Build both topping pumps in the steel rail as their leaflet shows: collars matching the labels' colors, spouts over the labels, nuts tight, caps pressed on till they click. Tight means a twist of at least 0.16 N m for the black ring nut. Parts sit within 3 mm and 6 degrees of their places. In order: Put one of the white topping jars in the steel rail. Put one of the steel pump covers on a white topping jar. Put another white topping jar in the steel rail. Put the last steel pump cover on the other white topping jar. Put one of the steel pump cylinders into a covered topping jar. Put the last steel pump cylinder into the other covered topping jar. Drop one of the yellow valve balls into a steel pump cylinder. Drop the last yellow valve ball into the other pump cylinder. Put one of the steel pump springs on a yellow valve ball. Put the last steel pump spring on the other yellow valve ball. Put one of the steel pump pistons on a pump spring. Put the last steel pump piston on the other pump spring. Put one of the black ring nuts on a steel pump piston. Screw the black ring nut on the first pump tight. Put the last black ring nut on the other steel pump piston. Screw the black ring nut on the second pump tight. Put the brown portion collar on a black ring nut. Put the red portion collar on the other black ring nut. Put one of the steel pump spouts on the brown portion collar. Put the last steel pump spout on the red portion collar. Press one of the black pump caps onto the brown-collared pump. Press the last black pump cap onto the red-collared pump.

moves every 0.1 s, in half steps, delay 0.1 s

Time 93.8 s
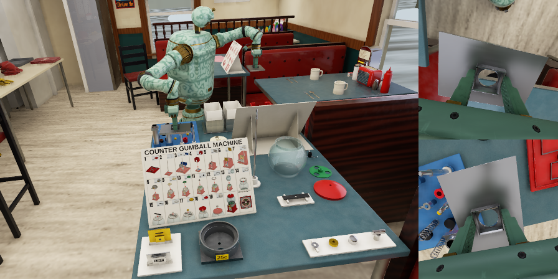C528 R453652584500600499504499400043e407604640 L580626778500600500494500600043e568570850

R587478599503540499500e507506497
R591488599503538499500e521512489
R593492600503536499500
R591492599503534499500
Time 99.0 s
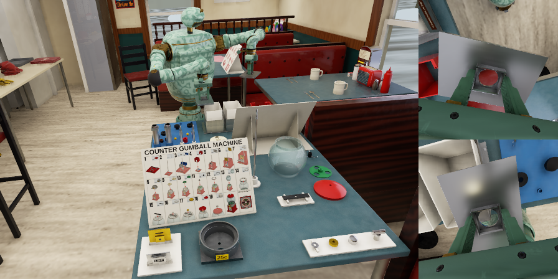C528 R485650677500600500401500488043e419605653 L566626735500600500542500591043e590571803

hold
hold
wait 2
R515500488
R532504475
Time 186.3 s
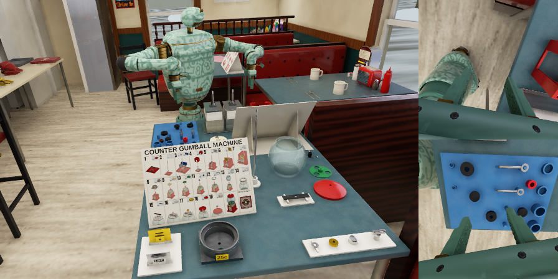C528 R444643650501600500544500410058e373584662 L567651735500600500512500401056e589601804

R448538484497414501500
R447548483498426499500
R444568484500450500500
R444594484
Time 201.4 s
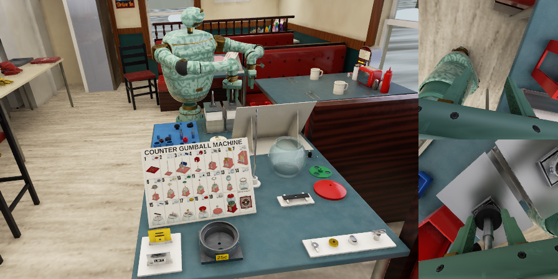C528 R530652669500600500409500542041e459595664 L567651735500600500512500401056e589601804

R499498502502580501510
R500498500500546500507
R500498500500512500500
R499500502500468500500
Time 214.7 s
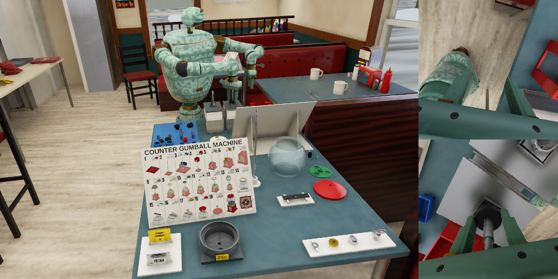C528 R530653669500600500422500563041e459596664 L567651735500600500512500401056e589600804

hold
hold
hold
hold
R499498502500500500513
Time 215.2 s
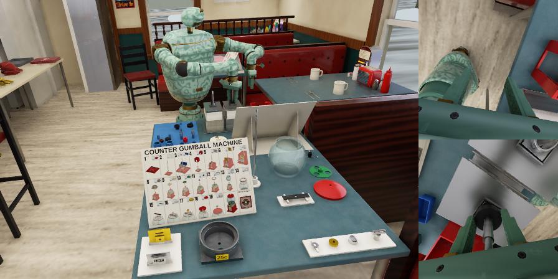C528 R530653669500600500422500562041e459596664 L567651735500600500512500401056e589600804

hold
hold
hold
R498496499
R498476499
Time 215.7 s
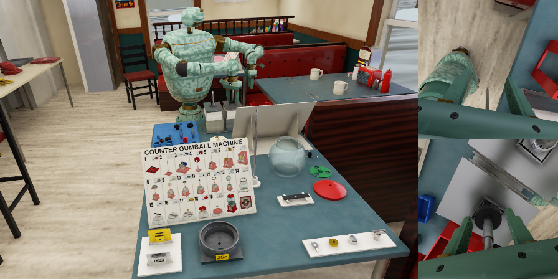C528 R530653669500600500422500562054e459596664 L567651735500600500512500401056e589601804

R499454502
R499438502
R499434502
R498440499
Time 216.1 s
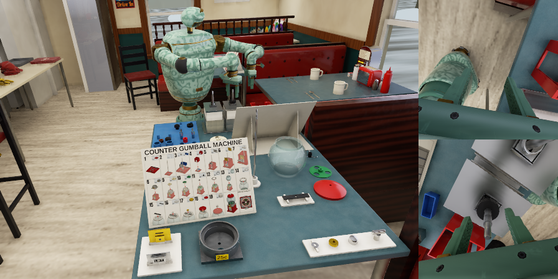C528 R530645669500600500422500562054e459591664 L567651735500600500512500401056e589601804

R497448501
R495454497
R489464491500496500504
R476484478500488500500
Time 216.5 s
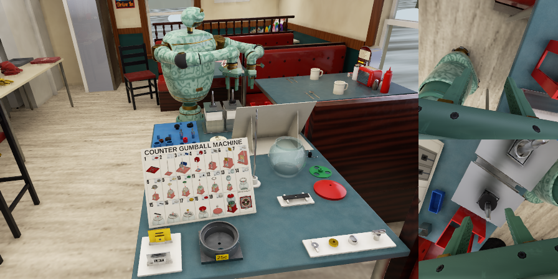C528 R530633669500600500422500562054e458584663 L567651735500600500512500401056e589601804

R464504463500476500500
R444526442500464500500
R428540427500456500500
R417546418500450500500
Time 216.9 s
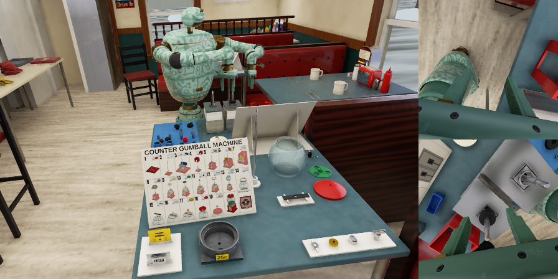C528 R521635660500600500411500545058e451583659 L567651735500600500512500401056e589601804

R414546418500450500500
R409548422500450500500
R404548426498448499500
R401548431498448499500
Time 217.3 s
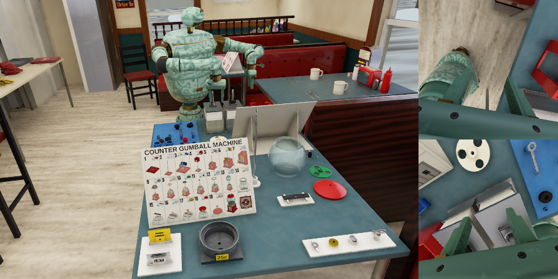C528 R502645643500600500401500510058e433586652 L567651735500600500512500401056e589601804

R401548436499448502500
R399548442499448502500
R393548445500448500500
R391548451498450499500
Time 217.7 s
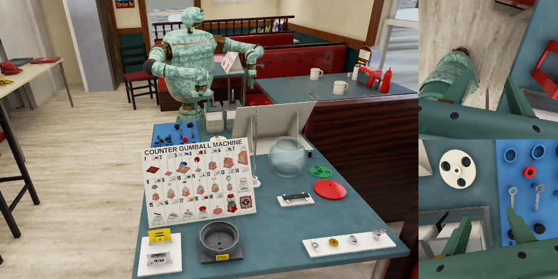C528 R481655630500600500404500472058e415589650 L567651735500600500512500401056e589601804

R388550456498448499500
R388546464500448500500
R384548468499448502500
R384546470497450501500
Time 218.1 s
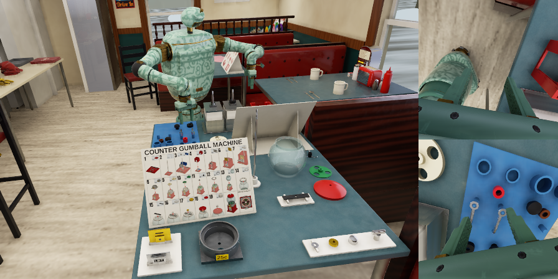C528 R461665622500600500418500443058e398592652 L567651735500600500512500401056e589601804

R388548475498452499500
R404546480500458500500
R427546485500466500500
R456544491500480500500
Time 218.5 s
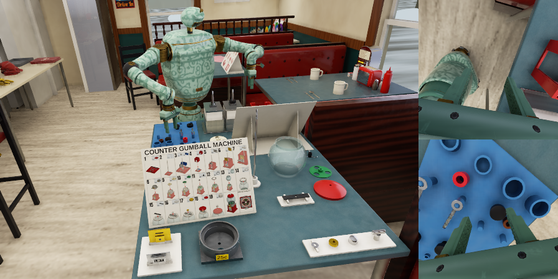C528 R438675617500600500442500418058e384593657 L567651735500600500512500401056e589601804

R479542496
R494524499
R497508501
hold
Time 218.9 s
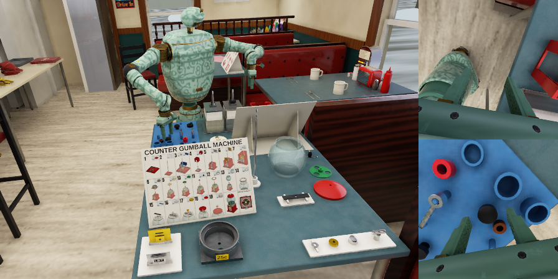C528 R431683616500600501450501413058e383596658 L567651735500600500512500401056e589601804

hold
R503482507
R508468514500498500500
R511470521499484502500
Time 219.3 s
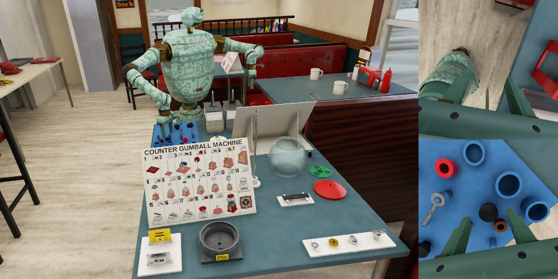C528 R432680617500600500450500413058e382596658 L567651735500600500512500401056e589601804

R515484528499464502500
R525494551500442500500
R536498572500426500500
R543496586500416500500
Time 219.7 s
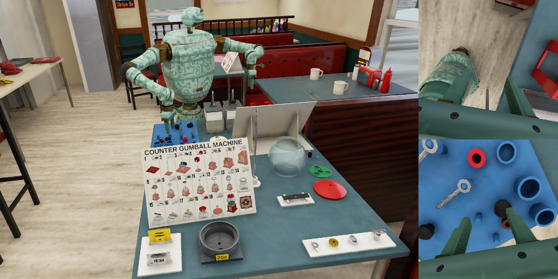C528 R436678625500600500478500402058e380594659 L567651735500600500512500401056e589601804

R547496591500412500500
R548498593500410500500
R546500592500410500500
R546498592500410500500e533494485
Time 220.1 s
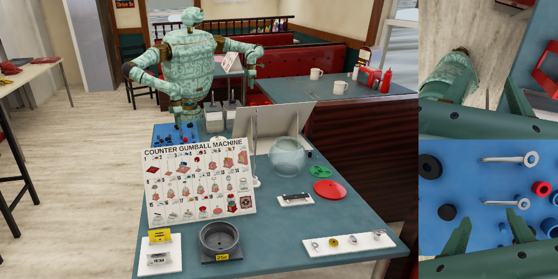C528 R445677641500600499533499406058e381593658 L567651735500600500512500401056e589601804

R546498590502412501500
R543498583502416501500
R536500574500422500500
R528506557500440500500
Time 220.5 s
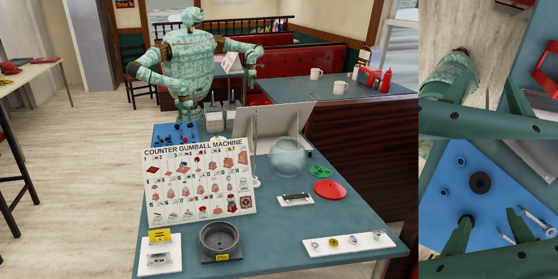C528 R456677661500600499587500451058e389593655 L567651735500600500512500401056e589600804

R519514538500462500500
R511526524502480501500
R506530513
R502522508
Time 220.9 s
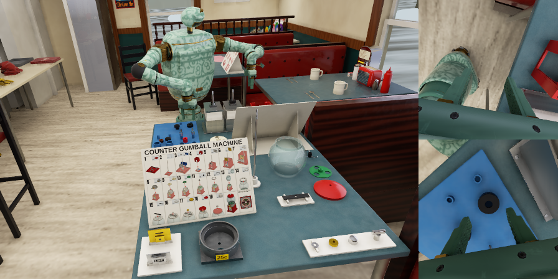C528 R459681668499600500597501474058e396594653 L567651735500600500512500401056e589600804

R501508503
hold
hold
R503520502
R506540506
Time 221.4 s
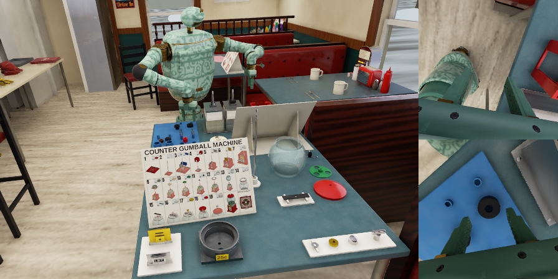C528 R460683669499600500597500474058e397596653 L567651735500600500512500401056e589600804

R504542505501500498500
R502530501
R500516500
hold
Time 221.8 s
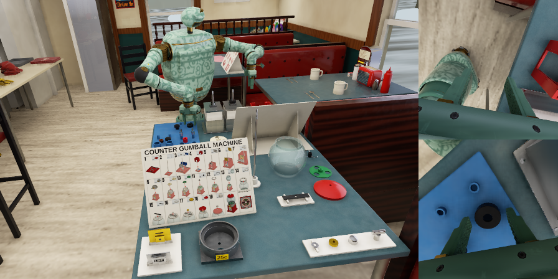C528 R460690669500600500596500474058e400600653 L567651735500600500512500401056e589600804

hold
R499500502498500499460
R499500502500500500460
R499500502500500500460
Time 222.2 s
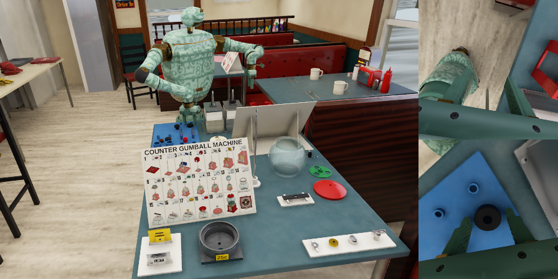C528 R460691669500600500596500474041e400601654 L567651735500600500512500401056e589600804

hold
hold
hold
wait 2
R500484500
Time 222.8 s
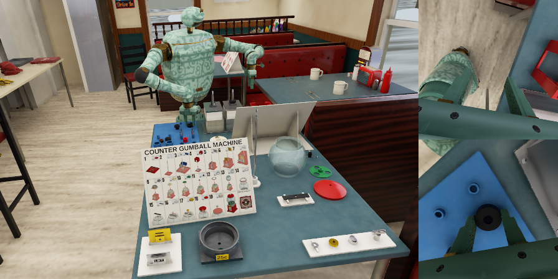C528 R460691669500600500596500474041e400601654 L567651735500600500512500401056e589600804

R500466500
R501446498
R504428500
R512404500
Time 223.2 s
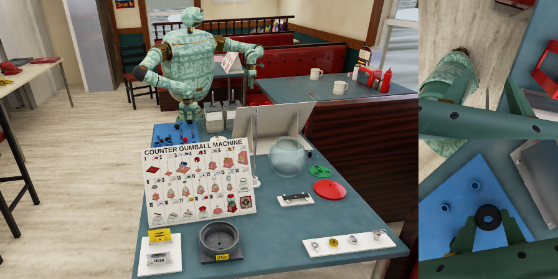C528 R461683669501600500596499474041e398598653 L567651735500600500512500401056e589600804

R522386499
R534378498501498503500
R547376496501490503500
R556388497499460502500
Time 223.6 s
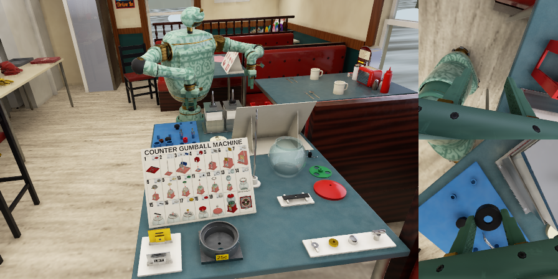C528 R466659669500600500597500475041e398587652 L567651735500600500512500401056e589600804

R564398495500432500500
R577402494500414500500
R586406495500410500500
R589418494500416500500
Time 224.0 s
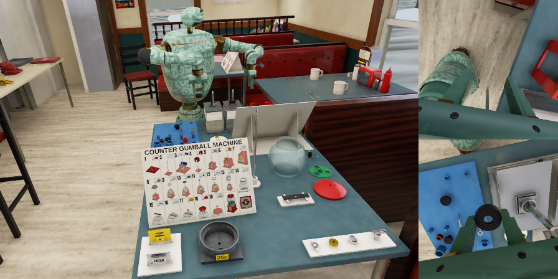C528 R481638667500600500597500523041e410573651 L567651735500600500512500401056e589600804

R586430495500424500500
R566456496498442499500
R542482498498462499500
R523510498500480500500
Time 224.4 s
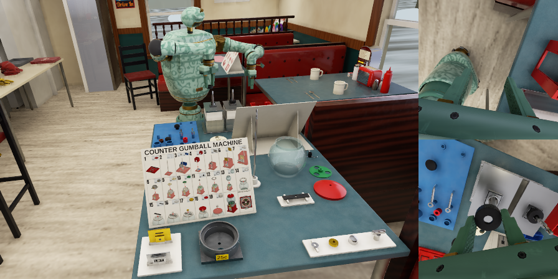C528 R497626666500600500575500566041e425563653 L567651735500600500512500401056e589600804

R513524498
R506520499
hold
hold
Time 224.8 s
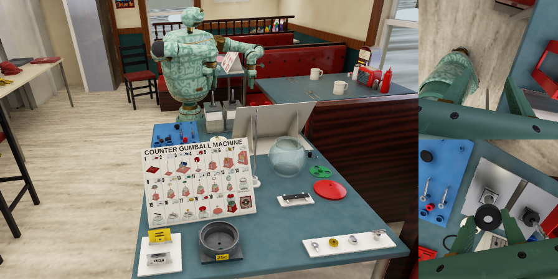C528 R499630666499600500571500570041e429565654 L567651735500600500512500401056e589600804

hold
R500510500498494499500
R501522503500488500500
R501534503500482500500
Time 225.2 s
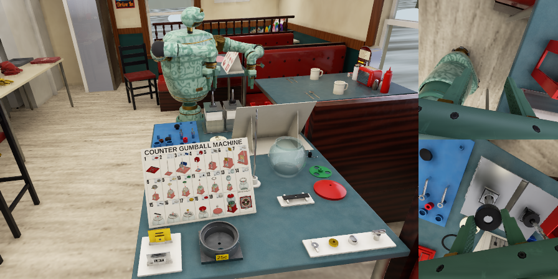C528 R499630666500600500570500571041e429565654 L567651735500600500512500401056e589600804

R500540500500478500500
R500538500499478497500
R499536502501484498500
R499538502500492500500
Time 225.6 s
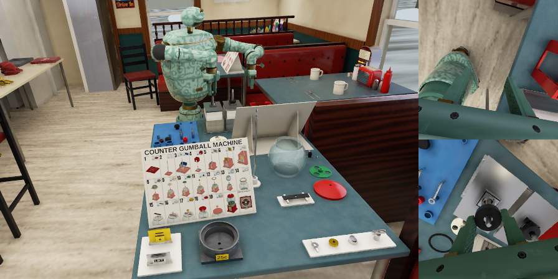C528 R499639666500600500558500582041e430569653 L567651735500600500512500401056e589600804

R500542500
R498550499
R501540498
R500526500
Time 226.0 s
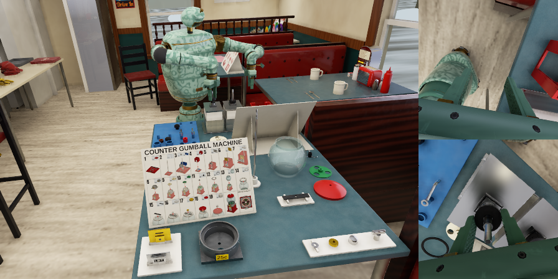C528 R500648666500600500556500583041e431574652 L567651735500600500512500401056e589600804

R496518502
R497510501
hold
hold
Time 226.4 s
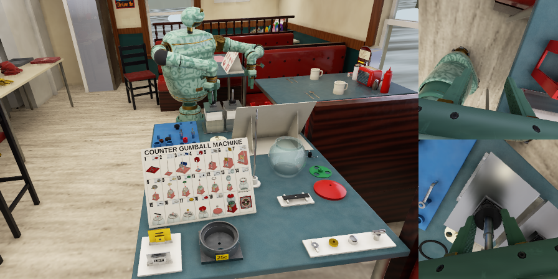C528 R499651666500600500556500583041e431576652 L567651735500600500512500401056e589600804

hold
R500500500500534500500
R500500500500572500500
R500502500501600498500
R500502500501614498500
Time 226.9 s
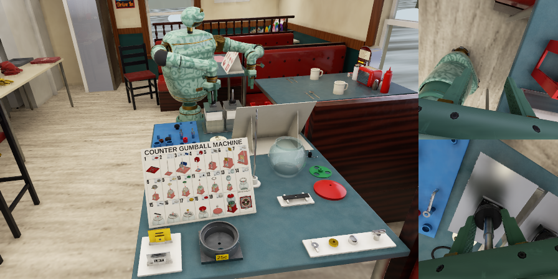C528 R499651666500600500574500567041e431577652 L567651735500600500512500401056e589600804

R500502500500620500500
R500502500501624498500
R500502500501624498500
R500502500501622498500
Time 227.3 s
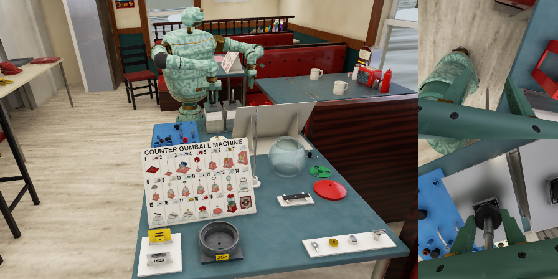C528 R499651666500600500599500489041e430581652 L567651735500600500512500401056e589600804

R500502500500622500500
R500502500500622500500
R500502500500624500500
R500502500501622498500
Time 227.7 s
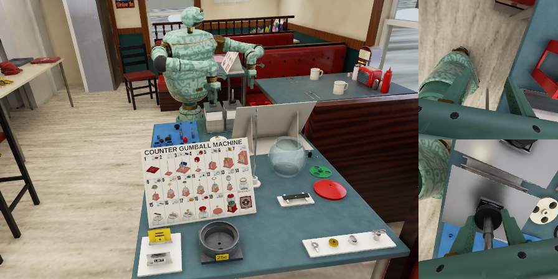C528 R499651666500600500554500416041e430586651 L567651735500600500512500401056e589600804

R500502500501624498500
R500502500500622500500
R500502500500622500500e502536504
R500502500500624500500
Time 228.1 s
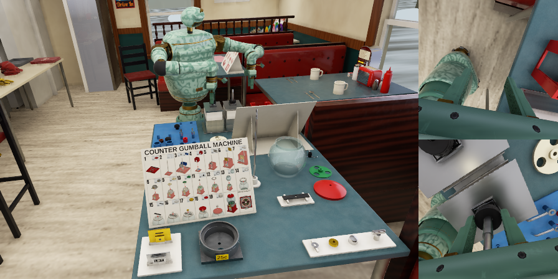C528 R499651666500600500470500405041e429591652 L567651735500600500512500401056e589600804

R500500500501624498500
R500500500501622498500
R500500500503622499500
R502500501503624499500
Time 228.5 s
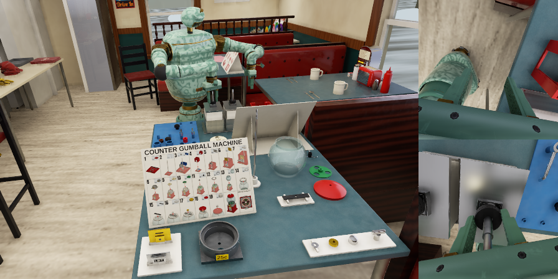C528 R499652666500600499407500463041e429598652 L567651735500600500512500401056e589601804

R501500503500622500500
R501500503500618500500
R500500500501602498500e499510502
R500500500501580498510
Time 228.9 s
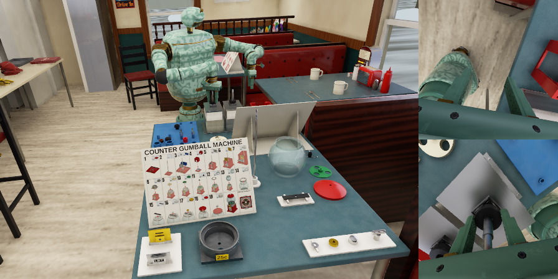C528 R499652666500600499408500539041e429604654 L567651735500600500512500401056e589600804

R500500500500546500507e498496499
R501500503500516500500
hold
R499500502500494500500
